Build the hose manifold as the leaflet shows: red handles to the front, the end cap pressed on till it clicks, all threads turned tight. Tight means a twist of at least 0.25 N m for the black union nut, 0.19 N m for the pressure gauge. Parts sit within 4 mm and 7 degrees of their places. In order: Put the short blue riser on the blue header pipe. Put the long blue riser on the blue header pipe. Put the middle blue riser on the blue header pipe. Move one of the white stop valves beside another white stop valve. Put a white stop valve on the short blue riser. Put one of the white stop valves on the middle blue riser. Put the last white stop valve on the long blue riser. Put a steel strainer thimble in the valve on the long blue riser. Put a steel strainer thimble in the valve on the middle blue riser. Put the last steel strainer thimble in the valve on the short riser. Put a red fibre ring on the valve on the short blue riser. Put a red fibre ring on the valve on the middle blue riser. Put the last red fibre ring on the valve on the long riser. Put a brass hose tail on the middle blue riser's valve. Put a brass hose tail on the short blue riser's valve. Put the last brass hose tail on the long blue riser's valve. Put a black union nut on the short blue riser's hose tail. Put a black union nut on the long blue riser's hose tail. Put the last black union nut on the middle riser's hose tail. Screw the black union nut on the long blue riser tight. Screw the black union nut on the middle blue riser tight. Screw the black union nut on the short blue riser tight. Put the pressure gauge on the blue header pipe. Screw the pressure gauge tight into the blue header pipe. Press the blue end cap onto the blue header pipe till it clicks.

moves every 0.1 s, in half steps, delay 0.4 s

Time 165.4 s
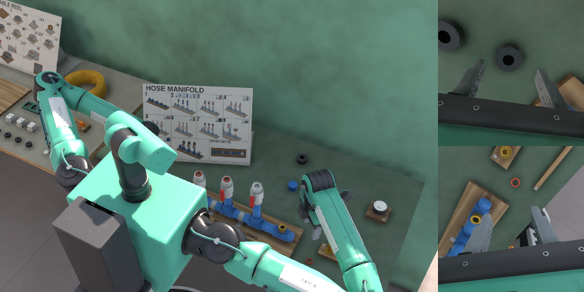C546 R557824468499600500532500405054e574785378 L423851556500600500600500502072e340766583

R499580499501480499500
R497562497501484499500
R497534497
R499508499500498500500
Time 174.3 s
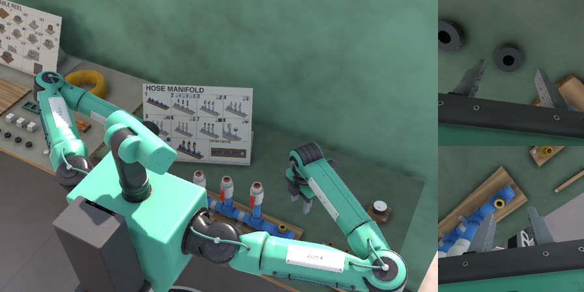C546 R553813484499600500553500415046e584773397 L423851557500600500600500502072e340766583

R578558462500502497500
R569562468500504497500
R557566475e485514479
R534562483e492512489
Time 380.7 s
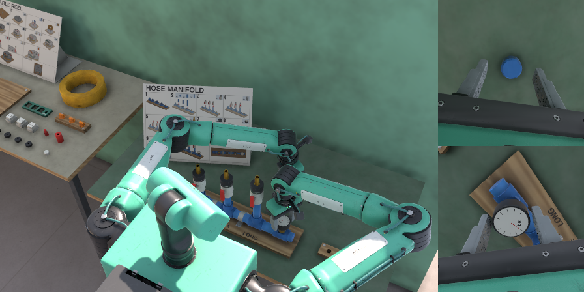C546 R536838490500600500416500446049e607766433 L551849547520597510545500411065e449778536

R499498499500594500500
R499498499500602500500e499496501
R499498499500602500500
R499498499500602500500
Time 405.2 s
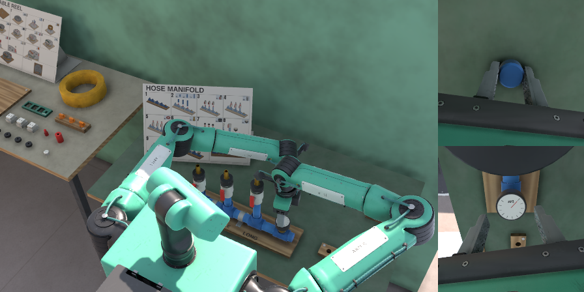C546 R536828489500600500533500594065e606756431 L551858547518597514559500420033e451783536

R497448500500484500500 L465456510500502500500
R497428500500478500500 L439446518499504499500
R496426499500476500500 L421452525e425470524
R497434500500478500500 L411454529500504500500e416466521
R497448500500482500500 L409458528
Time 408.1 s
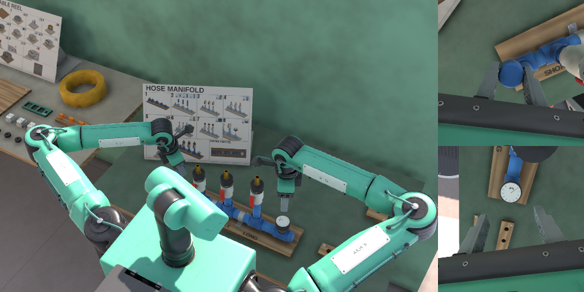C546 R536808490499600500511500599065e605749428 L450831545520597510545500411033e348772521

L503496497
R503498497 L504496496
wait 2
R500500497 L501498499
hold
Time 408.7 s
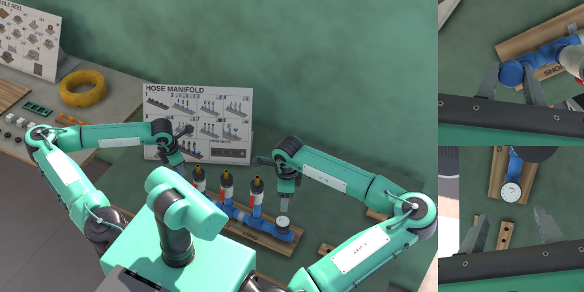C546 R536808490499600500511500599065e605749428 L451831545520597510545500411033e349772521

L501502487
L504506470
L507512462
L507518465
L504520476
L501518487
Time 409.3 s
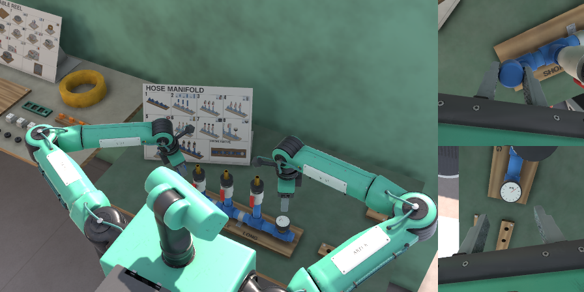C546 R536808490499600500511500599065e605749428 L451832544520597510545500411033e349772521

L500518494
L500518497
L500518500
L500520497
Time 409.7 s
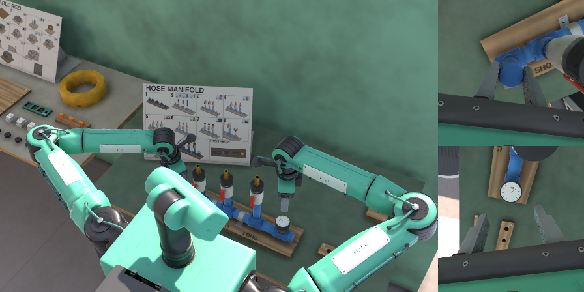C546 R536808490499600500511500599065e605749428 L452836538520597510545500411033e350773522

L500520497
L500520497
L500514497
L500508497
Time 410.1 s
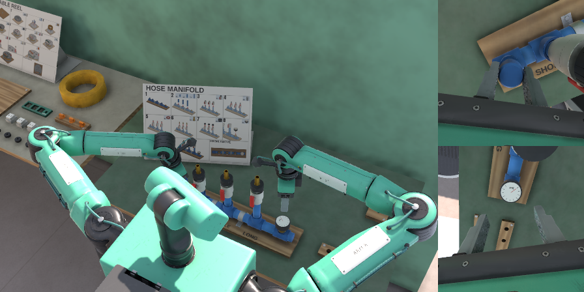C546 R536808490499600500511500599065e605749428 L452840538520597510545500411033e350775522

hold
hold
L500504497
L500498497
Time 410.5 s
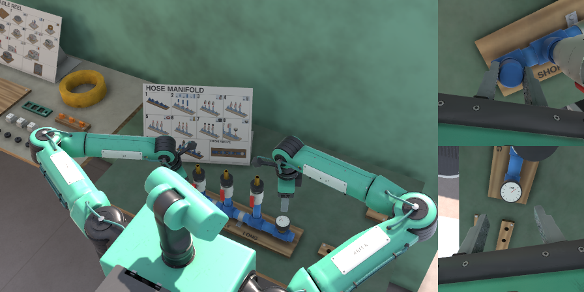C546 R536808489499600500511500599065e605749428 L452843538520597511545500411033e350775523

L500494497
L500492497
L500490497
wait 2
L500490497500500500517
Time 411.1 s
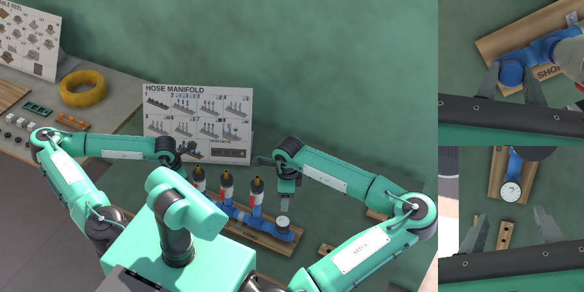C546 R536808490499600500511500599065e605749428 L452843538520597510545500411033e350775522

hold
hold
hold
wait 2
L499484496e500488500
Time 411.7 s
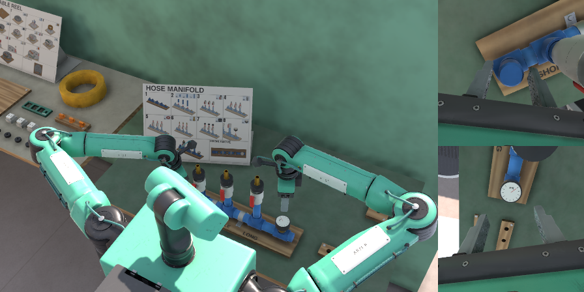C546 R536808489499600500511500599065e605749428 L452842537520597511545500411050e350775522

L496456496
L479440490
L452446477
L436460470
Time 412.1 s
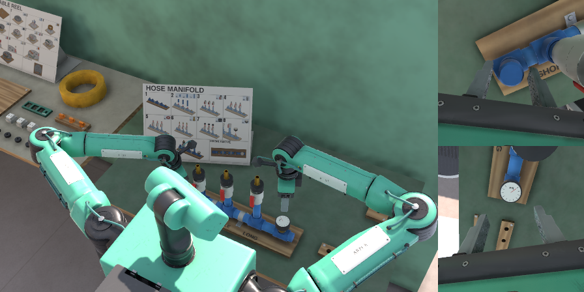C546 R536808490499600500511500599065e605749428 L452842537520597510545500411050e350774522

L436474473
L455486480
hold
L499498496
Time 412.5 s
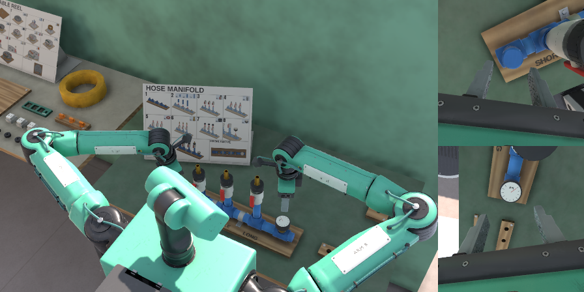C546 R536808490499600500511500599065e605749428 L445831535520597511545500411050e340774514

hold
hold
L500498497
hold
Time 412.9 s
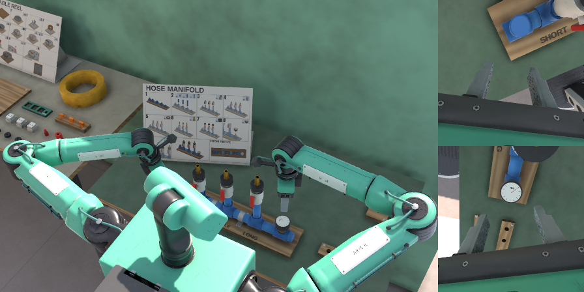C546 R536808489499600500511500599065e605749428 L437829531521597511545500411050e335775508

hold
hold
hold
hold
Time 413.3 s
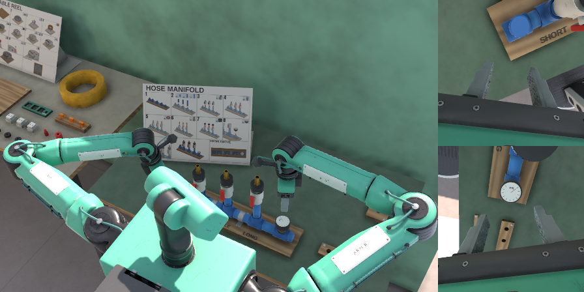C546 R536808490499600500511500599065e605749428 L437829531520597510545500411050e335775508

hold
hold
hold
hold
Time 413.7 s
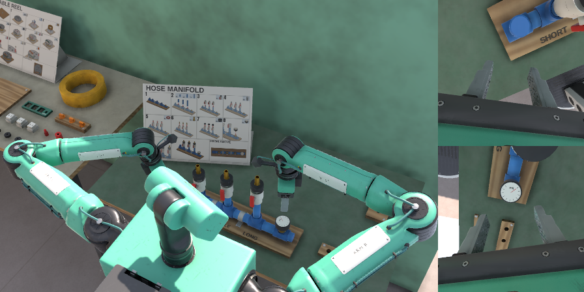C546 R536808490499600500511500599065e605749428 L437829531520597510545500411050e335775508

hold
hold
hold
hold
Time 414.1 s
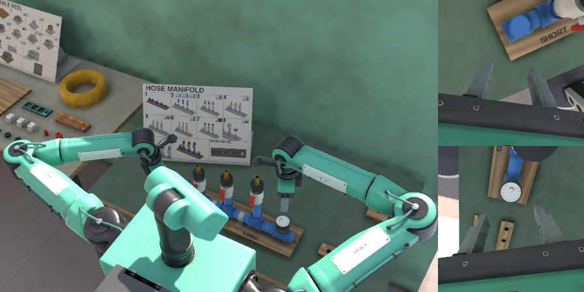C546 R536808490499600500511500599065e605748428 L437829531520597510545500411050e335775508

done
